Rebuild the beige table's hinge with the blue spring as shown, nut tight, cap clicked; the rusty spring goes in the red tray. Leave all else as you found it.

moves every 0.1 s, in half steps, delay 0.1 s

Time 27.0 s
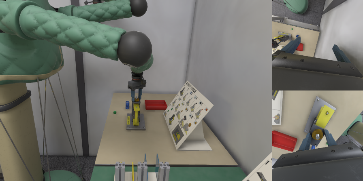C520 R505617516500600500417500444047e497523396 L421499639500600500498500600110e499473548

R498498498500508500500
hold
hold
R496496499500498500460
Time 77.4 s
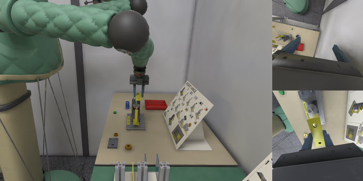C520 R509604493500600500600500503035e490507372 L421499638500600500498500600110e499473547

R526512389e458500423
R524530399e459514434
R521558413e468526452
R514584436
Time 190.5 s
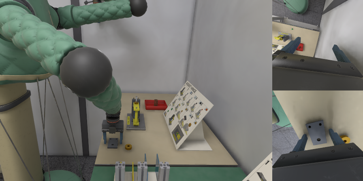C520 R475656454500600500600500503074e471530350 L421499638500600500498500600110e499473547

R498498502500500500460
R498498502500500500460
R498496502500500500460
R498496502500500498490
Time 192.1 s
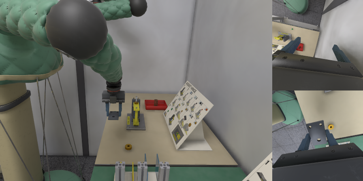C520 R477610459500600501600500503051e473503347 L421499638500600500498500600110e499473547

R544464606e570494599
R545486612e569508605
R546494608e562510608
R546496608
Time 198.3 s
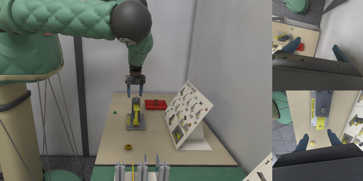C520 R502604493501600501592499540064e491499374 L421499638500600500498500600110e499473548

R483498384500460502500e448486402
R485496382500460502500e440482399
R487504384500460500500e439486407
R487512382498460500500
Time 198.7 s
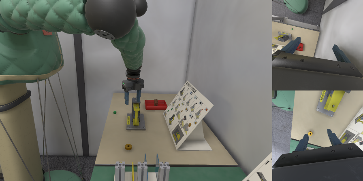C520 R499604468500600501577499564064e478495352 L421499638500600500498500600110e499473548

R487532393498460500500
R487558409498460500500
R488586432498460500500e480534479
R494602462500460500500e505540507
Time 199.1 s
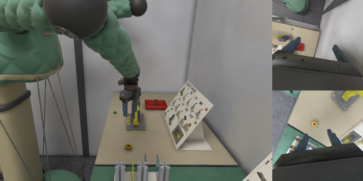C520 R496613447501600500555499583064e468498340 L421499638500600500498500600110e499473548

R497614485500460500500
R498614498500462500500
R498600502498466500500e513576523
R498572502498474500500e503568513
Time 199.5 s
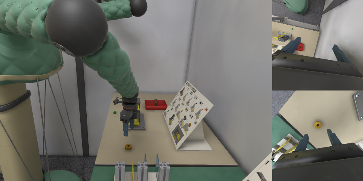C520 R496636444500600500530500595064e471510344 L422499638500600500498500600110e499473547

R496544501500484500500
hold
hold
hold
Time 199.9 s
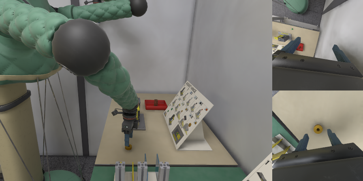C520 R496645443500600500521500598064e470515345 L421499638500600500498500600110e499473548

hold
R498498502
R498498502
hold
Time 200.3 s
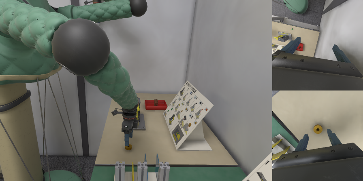C520 R496645444500600500521500598064e470516345 L421499638500600500498500600110e499473547

hold
R497496503
hold
hold
hold
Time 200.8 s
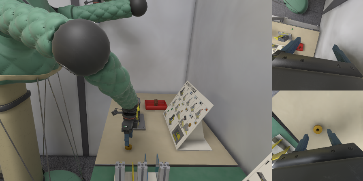C520 R496644444500600500521500598064e470516345 L421499638500600500498500600110e499473547

R497510503
R497524503
R497538503
R498544502
R495536503
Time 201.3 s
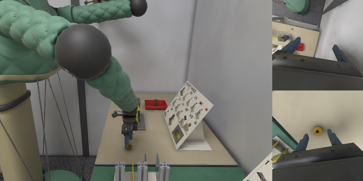C520 R496650444500600500521500598064e471520347 L421499638500600500498500600110e499473547

R498522502
R500508502
R498502502
hold
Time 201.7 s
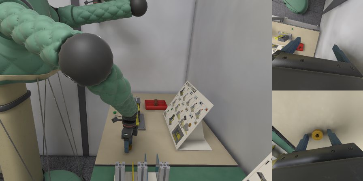C520 R496655444500600500521500598064e472522348 L421499638500600500498500600110e499473547

hold
R498496502500500498460
R498496502500500500460
R498498502500500500460
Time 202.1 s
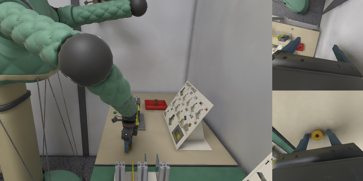C520 R496655444500600500521500598041e471523348 L421499638500600500498500600110e499473547

R500498502500500500460
hold
hold
R498494502500498500500
R498478502500494500500e497502497
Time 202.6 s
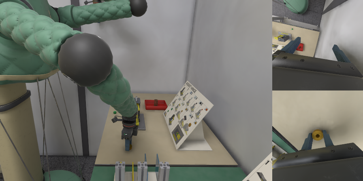C520 R496655445500600500520500598035e471522348 L421499638500600500498500600110e499473547

R498454502500486500500e485500482
R498420502500476500500
R498396500498468498500
R498378502498462500500
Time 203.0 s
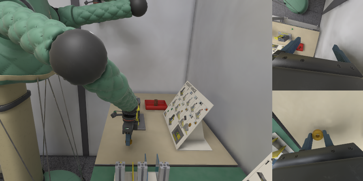C520 R496641445501600500505500600035e468516342 L421499638500600500498500600110e499473548

R495380503500462500500
R500378510500462502500e500424490
R500382518500462502500e509430506
R505396544498462502500e527438524
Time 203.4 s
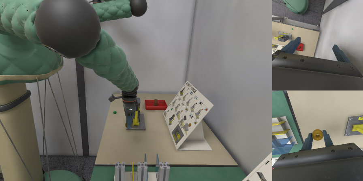C520 R496617446500600500478500598035e467501339 L421499638500600500498500600110e499473548

R507410571498462500500e545452549
R511438599500462500500e565472578
R510466611500462500500e573490596
R511486617500462500500e575500607
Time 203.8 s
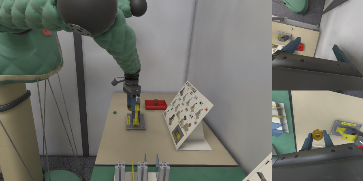C520 R498604463500600500453500588035e478494352 L421499638500600500498500600110e499473548

R513492620500462500500e572504612
R511496617500462500500e565506613
R511494617500462498500e559508615
R511496617502462498500e551510612
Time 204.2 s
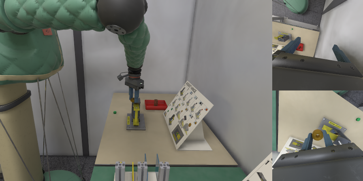C520 R501603487500600499431500572035e491493375 L422499638500600500498500600110e499473547

R511500619502462500500e546520617
R512496613500464500500e539514611
R510500603500468498500e533516601
R506512573500474498500
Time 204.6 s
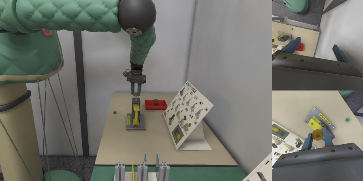C520 R504604511500600499415500552035e499495397 L421499639500600500498500600110e499473548

R504522540502480500500
R498522510502490500500
hold
R499496496500500498500
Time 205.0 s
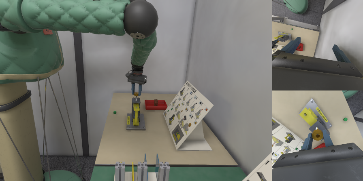C520 R505608517500600500410500544035e501498403 L421499638500600500498500600110e499473547

hold
hold
R498498498
R499500494
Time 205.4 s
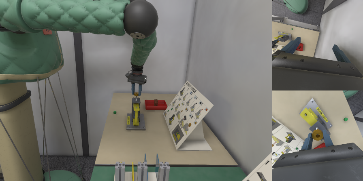C520 R505608517500600500410500544035e501498403 L421499639500600500498500600110e499473548

R497500493
R497502495
R497506497
R498510498
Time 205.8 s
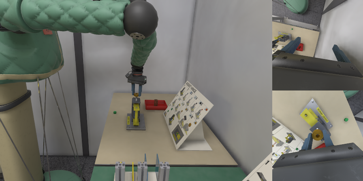C520 R505609516500600500410500544035e501499402 L421499638500600500498500600110e499473548

R498506500
hold
hold
hold
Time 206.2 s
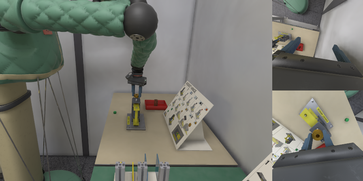C520 R505610516500600500410500544035e501500403 L421499639500600500498500600110e499473548

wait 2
R497496495
hold
R497496495
hold
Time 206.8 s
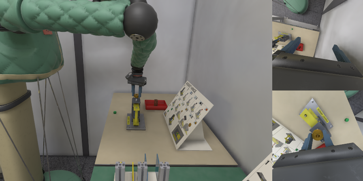C520 R505610516500600500410500544035e501500402 L421499639500600500498500600110e499473548

hold
hold
R497508495
R497520495
R497528495
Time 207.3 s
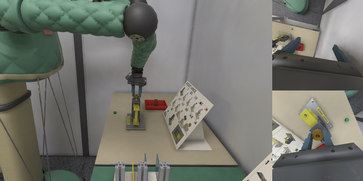C520 R505612516500600501410500544035e501501402 L421499639500600500498500600110e499473547

R499526496
R499516496
hold
hold
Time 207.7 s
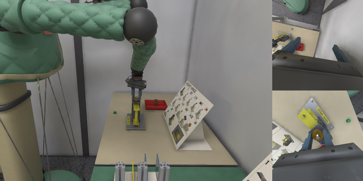C520 R505616516500600500410500544035e501503403 L421499639500600500498500600110e499473547

R497500493500526500500
R497500493500556500500
R497500493500586500500e498520498
R499500494500604500500
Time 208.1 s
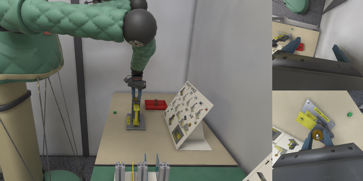C520 R505616516501600500430500571035e500505402 L421499639500600500498500600110e499473547

R499500494500614500500
R499500494500614500500
R499500494500616500500
R499500494500616500500e494536490
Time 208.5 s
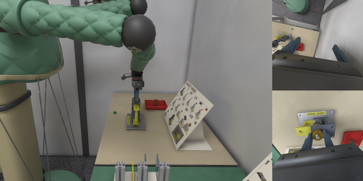C520 R505616516501600500503500600035e499511400 L421499639500600500498500600110e499473547

R499500494500614500500
R500500492500616500500
R500500492500614500500e492538490
R500500492500614500500e493534494
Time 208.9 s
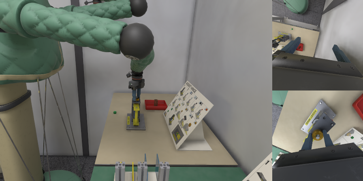C520 R505616516500600500574500568035e498517398 L421499639500600500498500600110e499473547

R498500491500616500500e492534490
R498500491500616500500e492536492
R498500491498618500500
R498500491498614500500
